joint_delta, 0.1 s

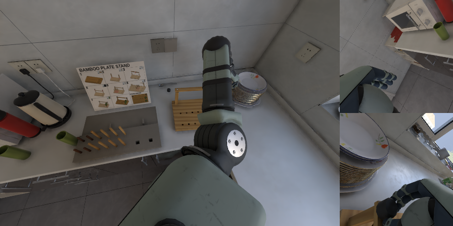R joints 122 46 -49 63 26 -60 86, 186 -723 984, 0 0 -100, -99 -17 0, 18, tips 9 24 104, 20 57 105, 5 52 104, -8 35 48. L joints 157 -8 -58 120 -31 -10 6, 410 456 1155, 1 0 -100, -82 -58 -1, 81, tips 13 10 103, 18 -89 104, 3 -89 105, -11 -90 102. Torso joints 780. Base. Head -48 56. Camera 100 -52 1501, 37 -41 -83, -74 -67 0

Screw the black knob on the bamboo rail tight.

R410558540340519321586483t508504499i499495499m500500500r500501500 L500498501501500500501500 B500500500 E501500
